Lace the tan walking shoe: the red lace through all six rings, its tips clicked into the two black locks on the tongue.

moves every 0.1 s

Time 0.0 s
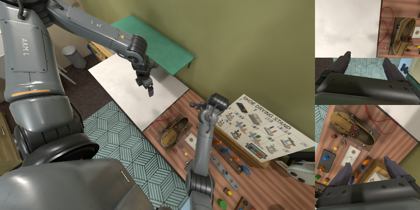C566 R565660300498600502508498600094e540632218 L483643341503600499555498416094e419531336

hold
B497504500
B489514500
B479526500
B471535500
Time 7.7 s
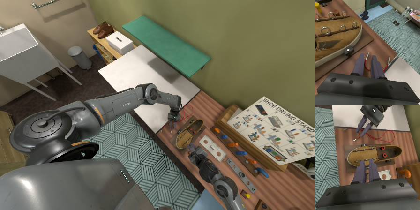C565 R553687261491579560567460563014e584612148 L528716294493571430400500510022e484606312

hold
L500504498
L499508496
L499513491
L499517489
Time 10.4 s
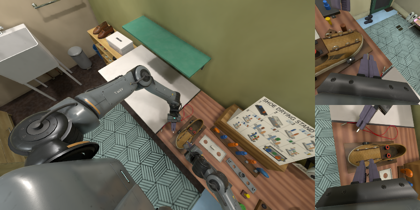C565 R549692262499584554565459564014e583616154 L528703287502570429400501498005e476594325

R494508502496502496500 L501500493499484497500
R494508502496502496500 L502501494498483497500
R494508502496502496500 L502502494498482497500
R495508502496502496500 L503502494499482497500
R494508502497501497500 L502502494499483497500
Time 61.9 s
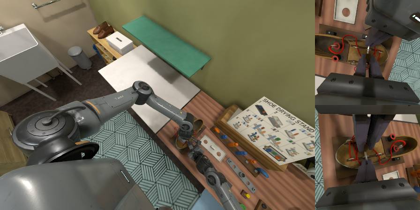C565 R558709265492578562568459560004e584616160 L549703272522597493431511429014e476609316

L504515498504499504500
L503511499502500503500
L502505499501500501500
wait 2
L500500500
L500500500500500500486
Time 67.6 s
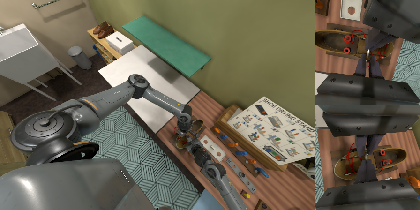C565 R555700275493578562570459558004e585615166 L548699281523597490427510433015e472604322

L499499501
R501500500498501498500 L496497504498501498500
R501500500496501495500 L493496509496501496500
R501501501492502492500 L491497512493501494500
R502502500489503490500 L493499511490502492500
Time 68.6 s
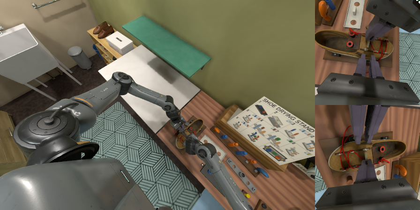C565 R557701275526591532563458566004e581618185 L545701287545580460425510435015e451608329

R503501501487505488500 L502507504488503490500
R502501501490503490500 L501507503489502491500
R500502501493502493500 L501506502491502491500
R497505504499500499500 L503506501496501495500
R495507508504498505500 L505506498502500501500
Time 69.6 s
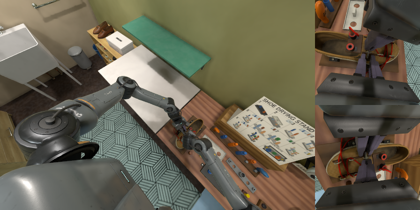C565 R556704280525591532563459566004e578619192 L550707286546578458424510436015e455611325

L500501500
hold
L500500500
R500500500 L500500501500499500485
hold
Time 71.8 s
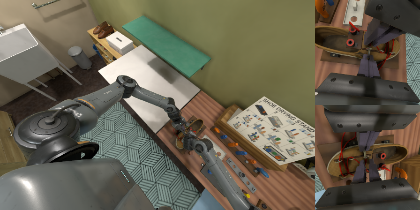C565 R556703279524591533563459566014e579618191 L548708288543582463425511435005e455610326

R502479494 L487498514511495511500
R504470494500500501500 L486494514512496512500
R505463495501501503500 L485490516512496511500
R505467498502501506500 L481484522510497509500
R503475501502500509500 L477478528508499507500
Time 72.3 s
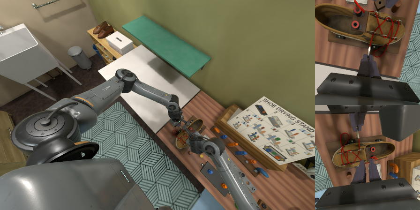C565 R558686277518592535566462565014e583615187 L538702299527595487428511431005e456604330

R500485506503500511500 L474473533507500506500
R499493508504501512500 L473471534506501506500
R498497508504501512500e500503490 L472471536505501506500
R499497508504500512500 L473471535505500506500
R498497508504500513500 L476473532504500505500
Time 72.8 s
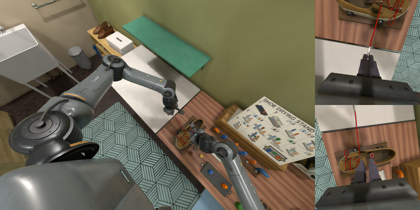C565 R557682281497591542574474562014e585614182 L523685318517599497426511433005e446590338

R499497508503501512500 L482477526
R499497508503501512500 L494485513498501498500
R498497508504500512500 L506494500494500493500
R499498507504500512500 L514501489490500490500
R498497508504501513500 L518503485488500488500
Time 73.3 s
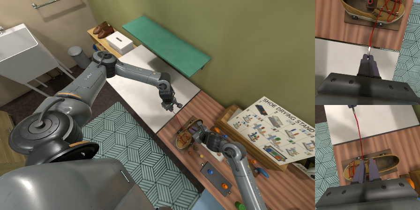C565 R556680285479586547579486560014e585615179 L523680321524596489427511433005e438587340

R498497508504501513500 L520503485487500487500
R498496508504500512500 L520504485487500487500
R497496508504500512500 L520504485487500487500
R498497508504501512500 L520503485487499487500
R498497508504501512500 L520503484488499487500
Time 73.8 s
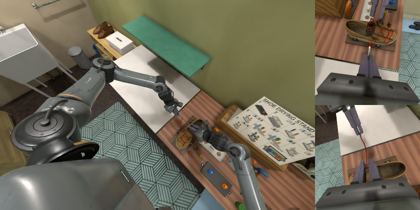C565 R555678290459573554581503558014e583617179 L535682312548581465430511429005e434594338

R498496509504500512500 L519503484488500488500
R498496509504500512500 L520503484487500488500
R497497508504501512500 L520503485488500488500
R498498506503501510500 L515503487490500490500
R499498504502500507500 L511501491493500492500
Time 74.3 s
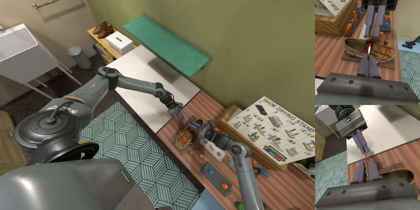C565 R554677294446560559580515558014e581619181 L544684304562561451432510427005e435604333

R499498503501500504500 L506500496496499495500
L503500498
L501500499
hold
hold
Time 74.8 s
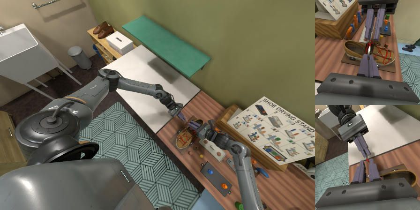C565 R554676294444557559579517558014e581619181 L546684303565557449433510426005e435606332

hold
hold
R499501501
R496505504
R492508508
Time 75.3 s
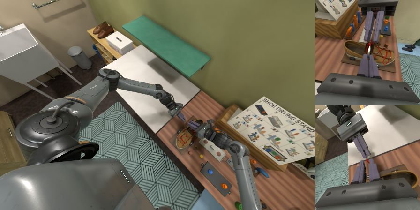C565 R553677295444557559579517558014e580620182 L546684303565557449433510426005e435606332

R490509510
R491509510
R495506506
R498502502
hold
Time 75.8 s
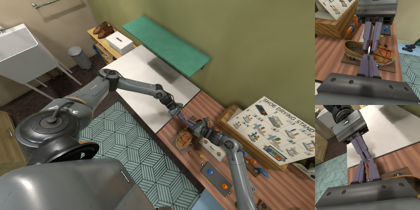C565 R549681299444557559579517558014e578621186 L546684303565557449433510426005e435605332

R500500500500500500486
hold
hold
hold
hold
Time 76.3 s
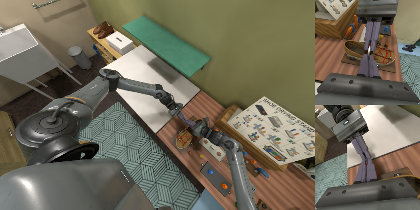C565 R549681299444557559579517558005e578621187 L546684303565557449433510426005e435605332

hold
L500500500500501500510
hold
L500500500500500500500
hold
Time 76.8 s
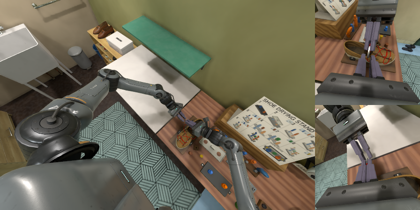C565 R549681299444557560579517558005e578621186 L546684303565557449433510427015e435605332

L499501501
L494501506
R500500499499501499500 L487502512
R501501499495504498500 L478503521
R503503497492506497500 L472504525
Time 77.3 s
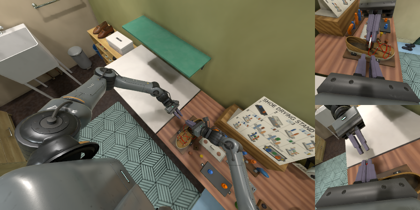C565 R550681299447562559582518554005e578621186 L539685310565557449433511426015e431604333

R504504497490508495500 L476505520501501500500
R505505496487509494500 L485505510
R505504495486510494500 L494504500502501499500
R504504496487510495500 L499505494502501499500
R504505496487509495500 L501505491502501500500
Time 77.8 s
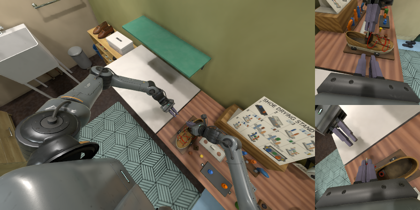C565 R552684296464579550592520534005e579620188 L533688312564558449432513428015e427603334

R505504496486509494500 L502505491502501500500
R505504496486510494500 L502504492502501499500
R504505496486510494500 L501505491502501499500
R503505496486510494500 L501505491502501500500
R505504497487510494500 L501505491502501500500
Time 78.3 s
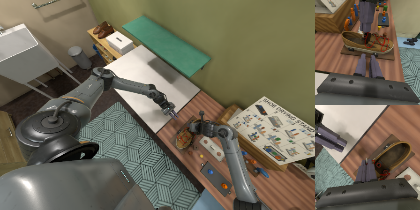C565 R554686294480592534598516513005e578617198 L534690308564559450431516430015e428604333

R504504497487509494500 L501505491502501499500
R504505497486509494500 L501505491
R504505497486510494500 L501505492502501500500
R505505496487510495500e490485530 L501504492
R506507493488508495500e493482527 L501504492501501499500
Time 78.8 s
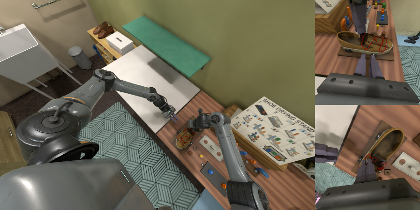C565 R557689292496599509599505490005e573611213 L535693302563560451429519432015e428606332

R509508492489507495500e495483522 L501504493502501499500
R510509491493505497500e498490513 L501503496
R509509492497503499500e503493504 L500501498
R506506495e505494500
R502502498500500500500e503496500
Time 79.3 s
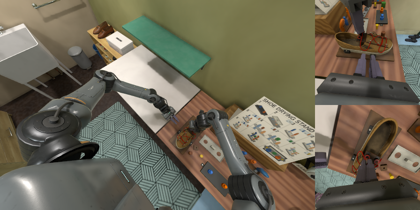C565 R561693288500600500599500483005e573605219 L535694301564560452429521433015e429607331

R500501499
L500500500
hold
hold
R500502500
R500505500
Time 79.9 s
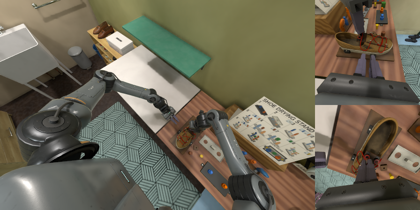C565 R561694288500600500599500483005e573605219 L535694301563560452429521433015e429607331

R500508500
R500510500
R500511500
R499510500
R500506500
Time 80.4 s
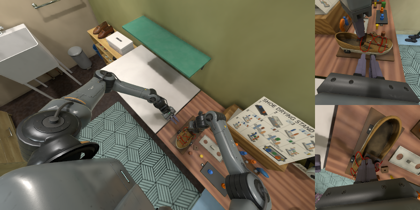C565 R562698288500600500599500483005e571606220 L535694301564560452429521433015e429607331

R500506499
hold
hold
R500505499
R500503499
R500501499
R500499499
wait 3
R500499499499500500517
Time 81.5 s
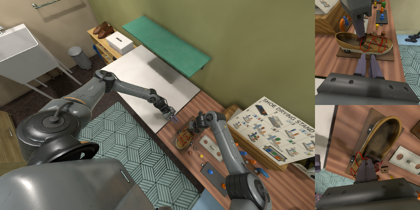C565 R562698288500600500599500483005e571606219 L535694301563560452429521433015e429607331

hold
hold
hold
hold
hold
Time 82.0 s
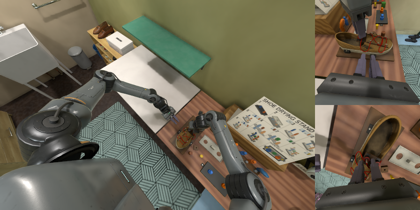C565 R562698288500600500599500483022e571606220 L535694301563560452429521433015e429607331

R499496500 L497498500500500500540
R500490500 L492493501500500500540
R500480500e510487499 L483486503500500500540
R500469499e517475499 L473479504500500500540
R501465493500500500540e521472496 L470477505500500500540
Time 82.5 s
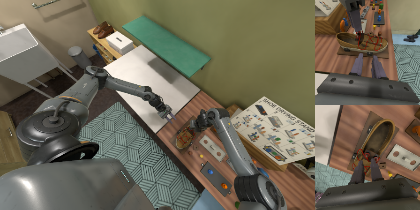C565 R562687288500600500599500483022e575600220 L526687302563561452429521433035e421602333

R502467482500500500540e525474487 L474479504500500500540
R503471473500500500540e527472482 L482485501499501500533
R503473468499500500540e527467479 L492493500
R503478472499500500540e521471482 L498498501500500500500
R502487482500500500540e513481488 L500500500
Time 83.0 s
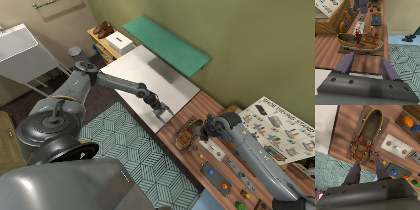C565 R563673273501600500599499483050e589584210 L519681303563560452429521433075e412596334

R500494491500500501532e506490495
hold
hold
hold
hold
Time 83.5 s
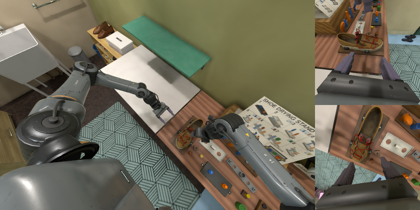C565 R563671272500600500599500483075e591581209 L519681303563560452429520433075e412596334

hold
hold
hold
hold
hold
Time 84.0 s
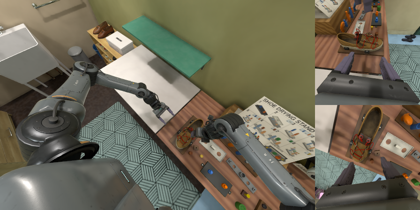C565 R563672272500600500599500483075e591581209 L519681303563560452429520433075e412596334

hold
hold
hold
hold
hold
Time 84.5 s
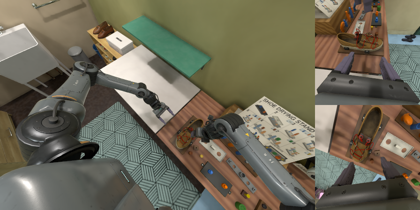C565 R563672272500600500599500483075e591581209 L519681303563560452429520433075e412596334

done
